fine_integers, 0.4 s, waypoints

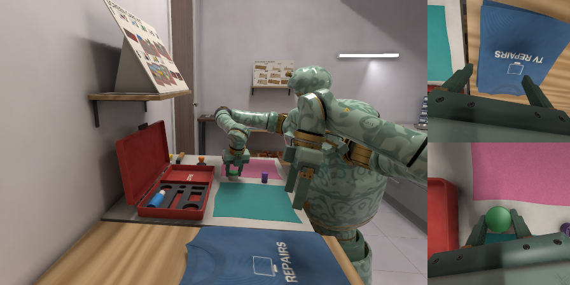R 423 -172 30, -3 -35 -94, -100 10 0, 45. L 451 324 167, 20 2 -98, 38 92 9, 96. Base. Camera 770 781 427, -25 -94 -24, -97 26 1
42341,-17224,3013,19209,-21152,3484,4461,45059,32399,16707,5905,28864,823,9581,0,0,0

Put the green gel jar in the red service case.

43132,-17024,6653,19601,-20844,3555,3699,45047,32384,16722,5905,28862,825,9581,-11,-1,0
